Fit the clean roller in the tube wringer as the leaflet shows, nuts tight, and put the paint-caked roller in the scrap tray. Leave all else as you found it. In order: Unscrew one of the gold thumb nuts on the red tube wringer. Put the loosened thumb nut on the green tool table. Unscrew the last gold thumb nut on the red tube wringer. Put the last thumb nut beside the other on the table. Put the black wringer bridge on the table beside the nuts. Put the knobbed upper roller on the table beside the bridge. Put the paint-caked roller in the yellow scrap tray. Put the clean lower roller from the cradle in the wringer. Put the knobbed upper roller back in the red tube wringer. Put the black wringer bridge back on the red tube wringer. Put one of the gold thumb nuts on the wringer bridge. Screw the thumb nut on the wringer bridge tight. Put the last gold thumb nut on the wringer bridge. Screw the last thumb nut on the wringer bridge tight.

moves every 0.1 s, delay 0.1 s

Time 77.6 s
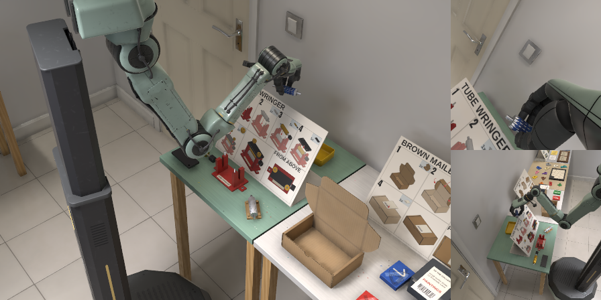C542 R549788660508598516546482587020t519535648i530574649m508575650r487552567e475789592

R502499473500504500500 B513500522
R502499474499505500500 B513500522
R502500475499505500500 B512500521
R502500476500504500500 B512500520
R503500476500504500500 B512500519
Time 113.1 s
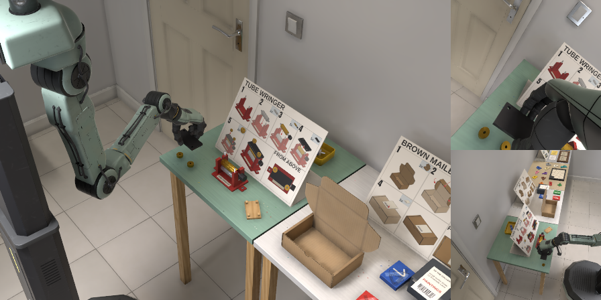C542 R469836649500600500577500564045t520523649i531586650m508587650r487550569e404796555

R543498476r500502498
R543500475
R542500476500499499500
R541499477
R538500478
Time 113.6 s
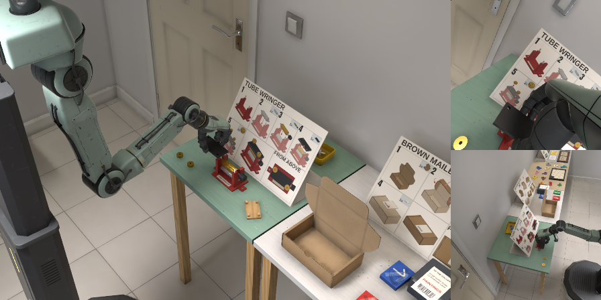C542 R492835636500600500576500565045t520523649i531586650m508587650r487552567e410796556

R534501481
R523506487
R511513494
R503513498
hold
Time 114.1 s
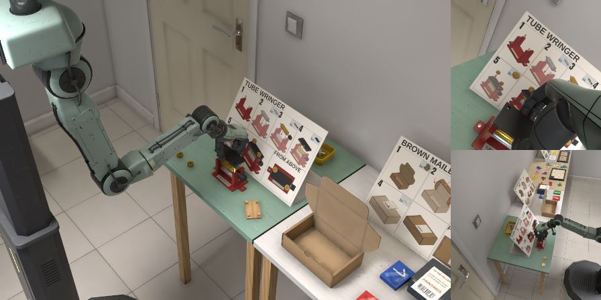C542 R503840630500600500576500565045t520523649i531586650m508587650r487552567e414795557

hold
R500500500
hold
R500502500
R500506501
R500509501
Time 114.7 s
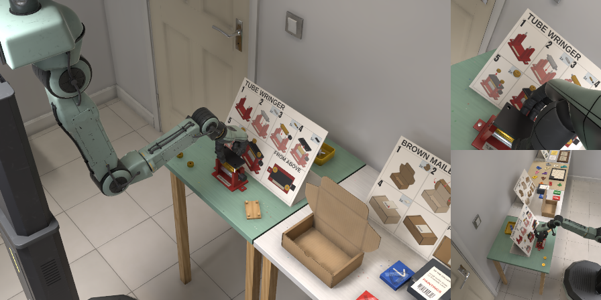C542 R503841630500600500576500564045t520523649i531586650m508587650r487552567e414795557

R501507501
R500505500
hold
hold
hold
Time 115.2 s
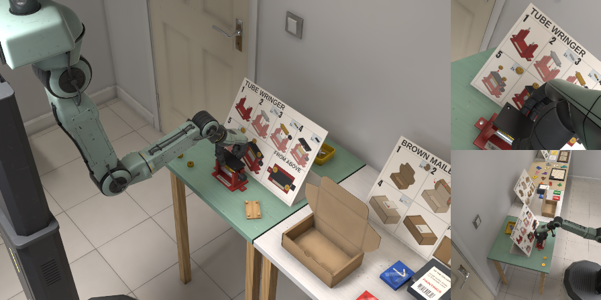C542 R503844630500600500576500564045t520523649i531587650m508587650r487552567e413795557

R500503500
R500508500
R500509500
R500508500
hold
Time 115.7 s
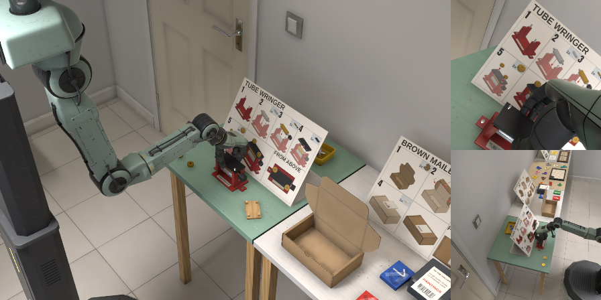C542 R503847630500600500576500564045t520523649i531586650m508587650r487552567e413795557

R500501500
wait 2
Rt501508499i499496499m500497499
R500500500t500501500i500499500m500499500
Rt500499500i500501500m500501500
R500499500
Rt500499500i500501500m500501500
R500497500i500501500m500501500
R500491500t500495500i500506500m500506500r500500501
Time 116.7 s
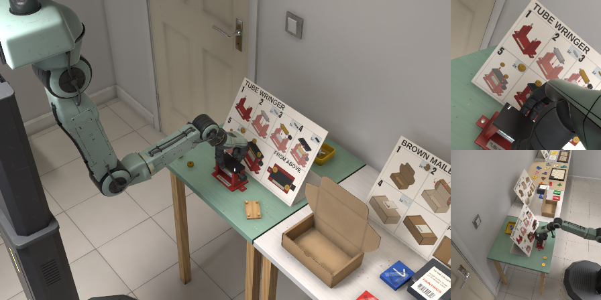C542 R503847630500600500576500564049t520520649i531588650m509588650r487552567e413795557

R500484500t500493500i500510500m500509500r500498505
R497478502t500494500i500508500r500496508
R492475505t500498500r500497508
R479484513500499500500t500501500r500499507
R466497521500498501500r500500505
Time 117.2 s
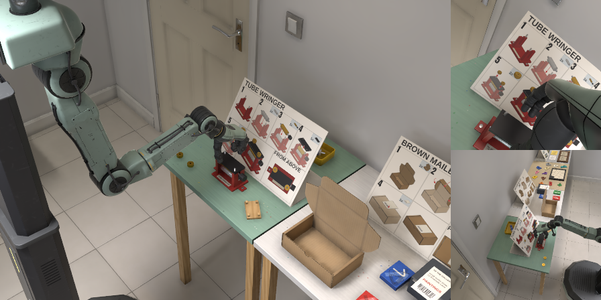C542 R501838631501600500577499564064t520514649i531597650m509597650r487549574e413795557

R460505525499497501500
R458507526500497500500
R458507526501498500500r500500501
R457507525500498501500
R458506526500497501500
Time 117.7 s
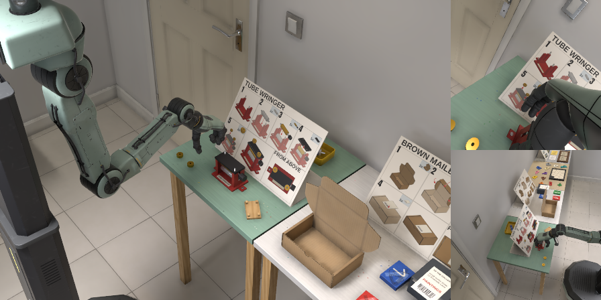C542 R480839644501600500574500567063t520515649i531597650m509597650r487549579e406796555

R458507526
R460511524500498500500
R464516522500497500500
R477524514501498501500
R491529506
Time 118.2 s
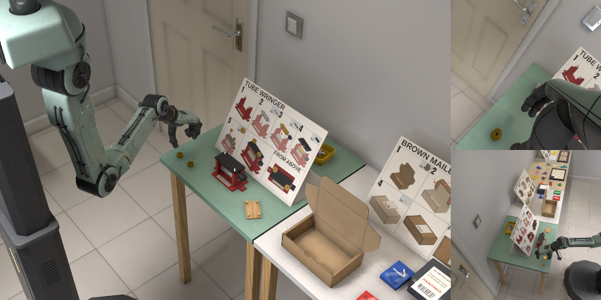C542 R457846658501600499571500571063t520515649i531597650m509597650r487549580e403796556

R498527501
R500521499
R500512499
hold
hold
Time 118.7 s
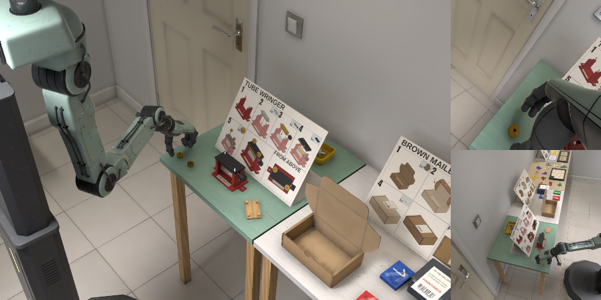C542 R455857659500600500571500571063t520515649i531597650m509597650r487549580e403796556

hold
R500508501t500504500i500496500m500496500
R499516502t500507500i500493500m500492500
R499518502t500510500i500490500m500489500
R499515501t500505499i500497499m500497499
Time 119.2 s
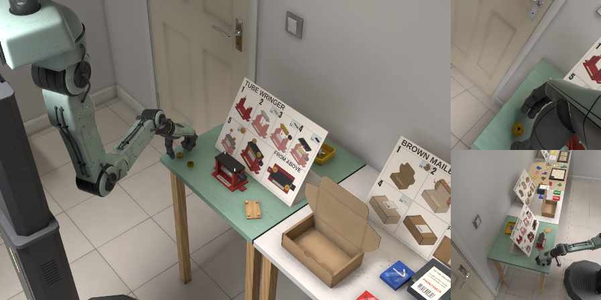C542 R455863660500600500571500571050t520521649i531591651m509590650r487549580e403796556

R500508500t501522496i499488498m499489497r500500498
R500502500t500499500i500496500m500497500r500499500
Rt499500501r500500501
Rt500504500i500497500m500497500r500500501
Rt500499501i500498500m500499500
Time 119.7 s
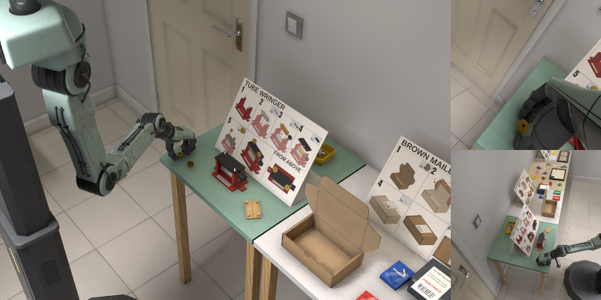C542 R455865660500600500571500571036t520529648i531584650m508584650r487548580e403796557

Rt500502500i500495500m500496500
Rt499502501i500496500m500496501
Ri500495500
Rt500504500i500495500m500495500
Rt500505500i500495500m500495500
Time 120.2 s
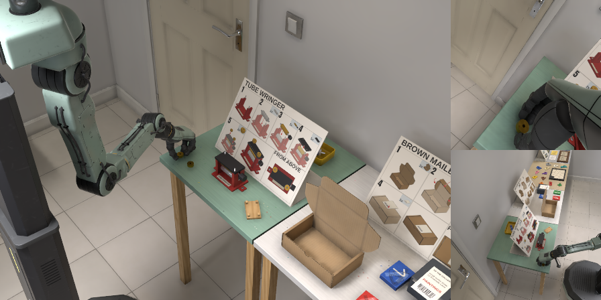C542 R455865660500600500571500571024t519534649i531577650m508578650r487548580e403796556

Rt500505500i500495500m500495500
Rt500501500i500497500m500495500
Rt500499500i500500499m500494500
Rt500504499i499497499m500499499
Rt501512497i499495498m500498498r500500498
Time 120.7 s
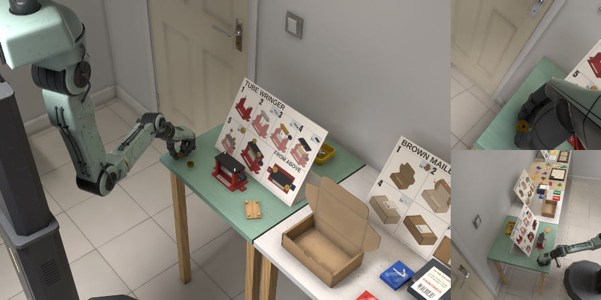C542 R455865660500600500571500571020t519534649i531574650m508572651r487548580e403796557

Rt501516496i499494499m500497498r500500496
R500499500t502514497
R500490500t502512497m499495498r500500496
R500480500i499493498r500500497
R500470500i499492498r500500497
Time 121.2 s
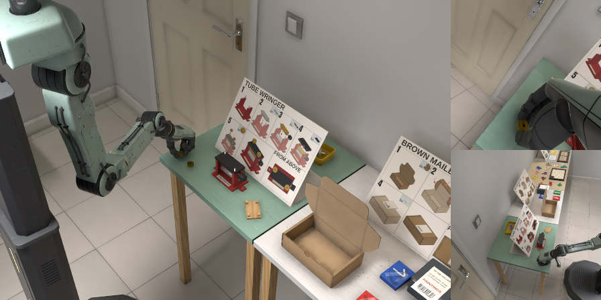C542 R455860660500600500571500571017t519538649i531574650m508573650r487549574e403796556

R502463499500499500500r500501497
R510461492500496500500m500494498r500501497
R520463484499492500500t502513496i498492497r500501497
R530475476499488501500t502515496i498491497m500493497r500501497
R538488470500486501500t502516495r500501497
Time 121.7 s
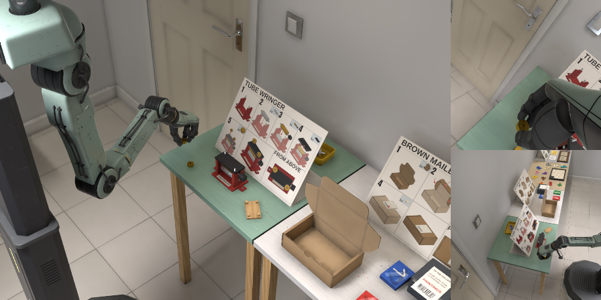C542 R463842653500600500562500578016t519537649i531574650m508572650r487550570e404796554

R542494467500485500500
R542494467500484499500r500502498
R542494467499484499500
R542495466499484500500
R543494466499484500500
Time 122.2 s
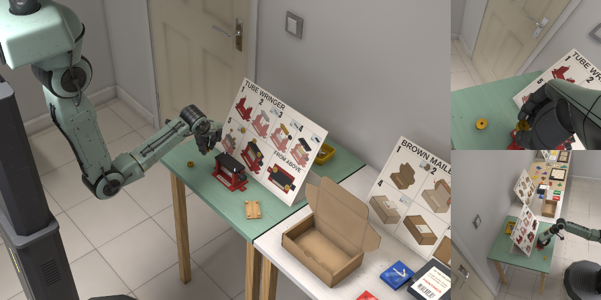C542 R486839635500600501536499593016t519538648i531574650m508572650r487552567e411796555

R543494467499484500500
R539494470499485500500
R534495473499487500500
R524500481499491500500
R515506488499495500500
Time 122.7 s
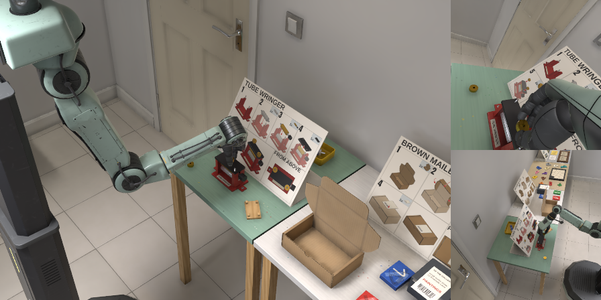C542 R505836620500600500511500599016t519538648i531574650m508572650r487552567e428792558

R506506495500497500500
R501502499500499499500
R500500500
hold
hold
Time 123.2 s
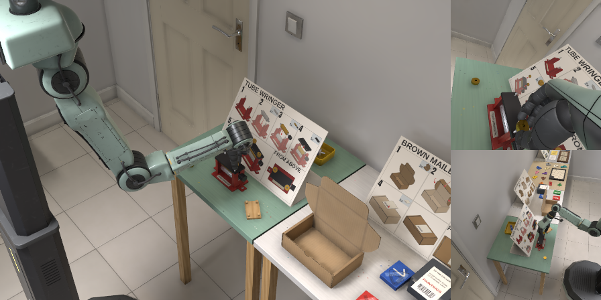C542 R507838619500600500508500600016t519538648i531574650m508572650r487552567e430791558

R500503500
R500508500
R500509499
R500507499
R500504500
hold
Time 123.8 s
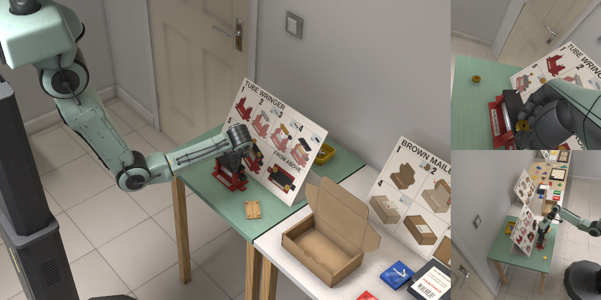C542 R507842618500600500508500600016t519538648i531574650m508572650r487552567e429792558

hold
R500502500
R500504500500503500500
R500503500500516500500
R500500500500529500500
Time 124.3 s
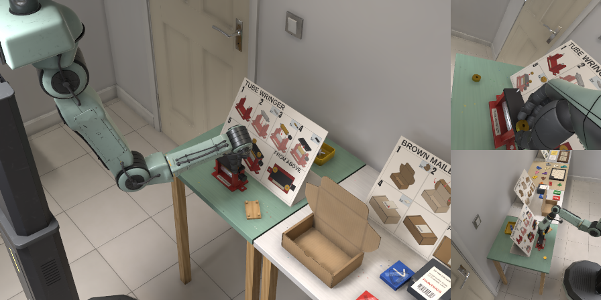C542 R507843618500600500513500599016t519537649i531573650m508572649r487552567e426793557

R500500501500534500500
R500501501500533500500
R500500501500531499500
R500500501500530499500
R500500501500529499500
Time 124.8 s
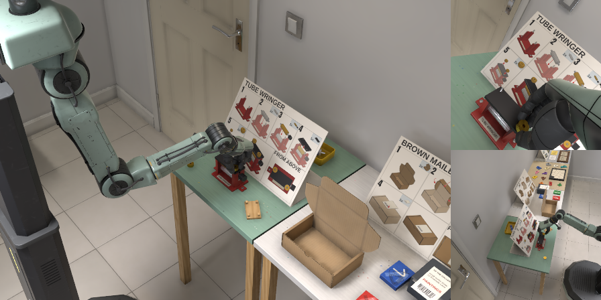C542 R507843618500600500567500574016t518537648i531573650m508572649r487552567e413796554

R501500500500529500500
R501500501500529500500
R501500501499529499500
R501500501499529499500
R501500501500526500500
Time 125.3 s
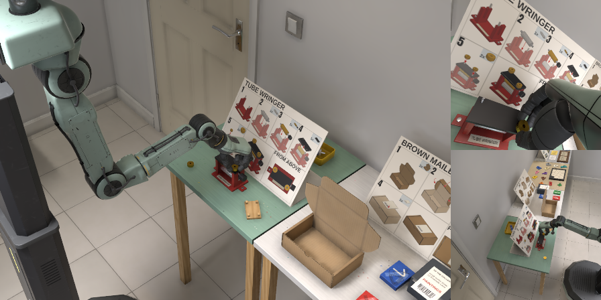C542 R507843618500600500596500528016t518537648i531572650m508572649r487552567e410796555

R501500501500515500500
R501500501499505500500
hold
hold
Rt503512497i499495498m500496498
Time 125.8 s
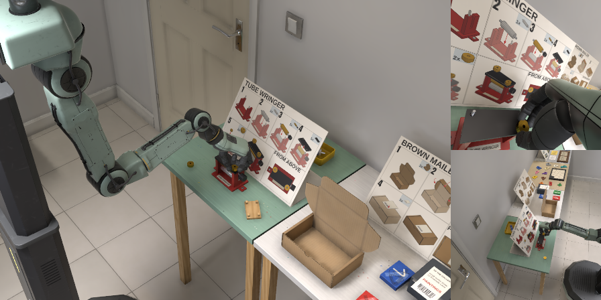C542 R507843618500600500600500509016t517536649i531572650m508572649r487552567e411796557

Rt501503500i500498500m500499500
Rt500499500i500501500m500501500
hold
Ri500502500m500501500
Rt501500500m500501500
Rt501498500i500504500m500504500
Rt501494500i500508500m500508500r500498504
Rt502491499i500510500m500510500r500497507
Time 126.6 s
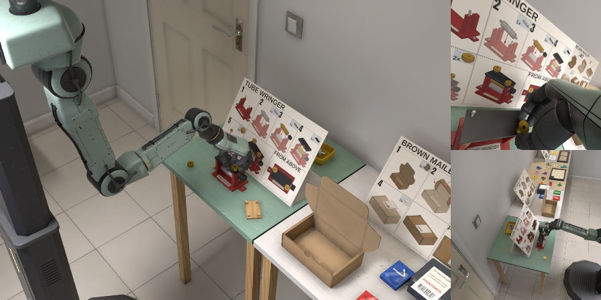C542 R507843619500600500600500509026t518532649i531577650m508577649r487552568e412796557

Rt502494499r500497509
Rt501498500r500498508
Rm500502500
R501500500r500500503
R507501501t500501500r500500502
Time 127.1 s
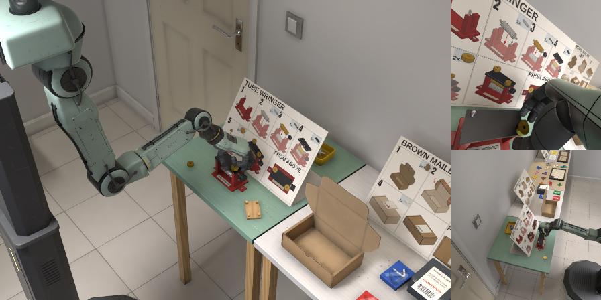C542 R507843619500600500600500509039t519527649i531585650m508585649r487548578e412795557

R513502503
R511501508500498500500
R508500512500496500500
R510500511500496500500t502508499
R514500508501496499500t502511499
